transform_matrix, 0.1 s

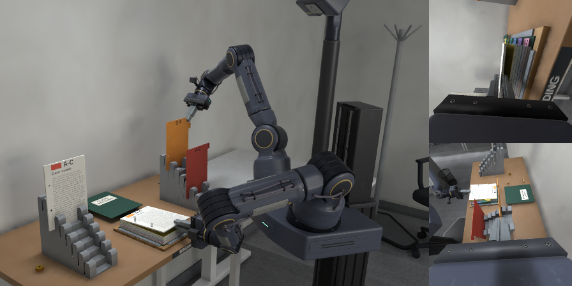R 285 -566 351, 56 44 -70, 62 -78 -1, 0. L 414 -156 63, 63 -77 -5, -3 4 -100, 9. Base. Camera 718 1175 746, -29 -92 -27, -95 29 4
right matrix: 0.555 0.620 0.555 0.285 0.433 -0.785 0.443 -0.566 0.710 -0.006 -0.704 0.351; gripper: 0.000
left matrix: -0.776 -0.030 0.630 0.414 -0.631 0.043 -0.775 -0.156 -0.003 -0.999 -0.052 0.063; gripper: 0.009
base: 0.000 0.000 0.000

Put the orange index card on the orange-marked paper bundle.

right matrix: 0.554 0.619 0.556 0.299 0.434 -0.785 0.442 -0.554 0.710 -0.003 -0.704 0.376
left matrix: -0.776 -0.028 0.631 0.398 -0.631 0.034 -0.775 -0.149 0.000 -0.999 -0.044 0.066
